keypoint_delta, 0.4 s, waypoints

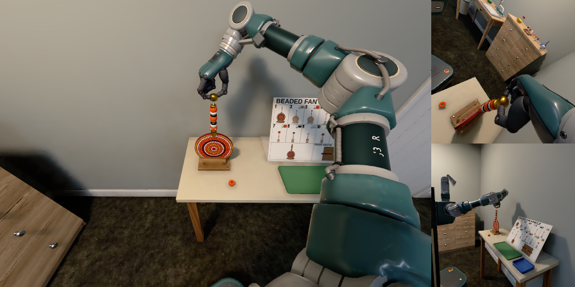R -8 222 472, 0 100 0, -91 0 -42, 11, tips 18 29 106, 17 64 108, 7 45 63, -10 43 56, -22 42 51. Base. Head -25 42. Camera 553, 0 67 74, 100 0 0

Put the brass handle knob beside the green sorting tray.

R547494486492501494511501504t500505498i501493497m500500501r500500500l500500500 B500500500 E501500
